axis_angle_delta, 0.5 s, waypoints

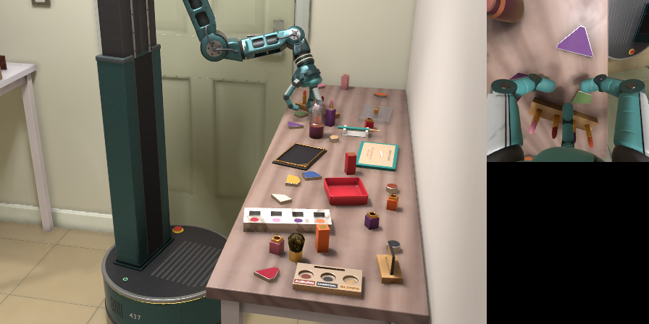R 474 134 38, 0 0 -100, -85 52 0, 43, tips 0 -30 136, 25 15 137, -26 15 137. Base. Camera 1067 -1699 710, -37 83 -41, 91 41 0

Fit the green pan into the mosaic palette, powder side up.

position: -3.2 4.3 -1.2; rotation: 0.00 -0.01 1.00 15.3; gripper: 4.3; thumb: 0.0 0.0 0.0; index: 0.0 0.0 0.0; middle: 0.1 0.0 -0.1
